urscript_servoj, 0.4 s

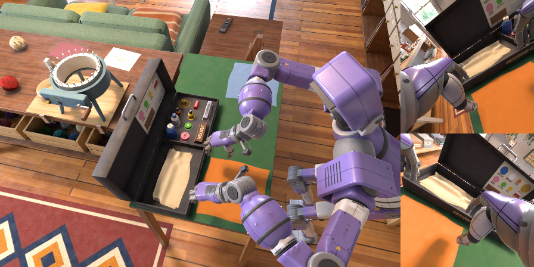R joints 134 12 -90 104 -120 91 -84, 533 71 112, 2 4 -100, 100 -8 2, 63, tips 15 8 125, 21 85 126, 4 86 125, -12 86 122. L joints -30 111 71 117 72 -61 51, 546 250 113, 1 -5 -100, -100 7 -2, 62, tips 15 -8 124, 21 -86 125, 4 -85 125, -13 -86 121. Torso joints 270. Base. Camera 468 606 1096, 13 -53 -84, -98 -18 -4
servoj([2.3467, 0.2180, -1.5791, 1.8090, -2.0892, 1.5918, -1.4587]) # right
rq_move(89) # right
set_thumb([0.015, 0.008, 0.125]) # right
set_index([0.021, 0.085, 0.126]) # right
set_middle([0.004, 0.086, 0.125]) # right
set_ring([-0.012, 0.086, 0.122]) # right
servoj([-0.5246, 1.9408, 1.2356, 2.0496, 1.2627, -1.0582, 0.8933]) # left
rq_move(90) # left
set_thumb([0.015, -0.008, 0.124]) # left
set_index([0.021, -0.086, 0.125]) # left
set_middle([0.004, -0.085, 0.125]) # left
set_ring([-0.013, -0.086, 0.121]) # left
set_torso([0.270])
set_base([0.000, 0.000, 0.0000])

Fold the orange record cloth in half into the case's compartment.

servoj([2.3302, 0.1973, -1.5902, 1.9997, -2.0903, 1.6905, -1.2719]) # right
set_thumb([0.015, 0.009, 0.124]) # right
set_index([0.021, 0.086, 0.126]) # right
set_middle([0.004, 0.086, 0.126]) # right
set_ring([-0.012, 0.087, 0.122]) # right
servoj([-0.4927, 1.7778, 1.1928, 2.2732, 1.1898, -1.1014, 0.9455]) # left
set_thumb([0.015, -0.009, 0.124]) # left
set_middle([0.004, -0.086, 0.125]) # left
